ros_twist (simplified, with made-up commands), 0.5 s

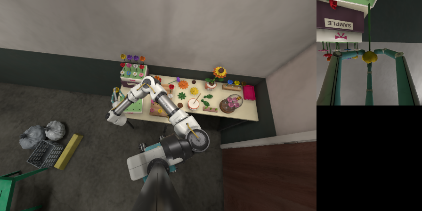R 624 140 221, 97 -7 -24, 18 85 49, 34, tips 0 -22 199, 20 12 199, -20 13 199. Base. Camera 31 -20 1176, 34 -12 -93, -34 -94 0

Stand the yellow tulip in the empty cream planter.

twist: {linear: {x: 0.001, y: -0.002, z: -0.006}, angular: {x: -0.01, y: 0.00, z: 0.00}}
gripper: {position: 0.019}
thumb: {thumb_x: 0.000, thumb_y: 0.000, thumb_z: 0.000}
index: {index_x: 0.000, index_y: 0.000, index_z: 0.000}
middle: {middle_x: 0.000, middle_y: 0.000, middle_z: 0.000}
cmd_vel: {linear: {x: 0.000, y: 0.000}, angular: {z: 0.000}}
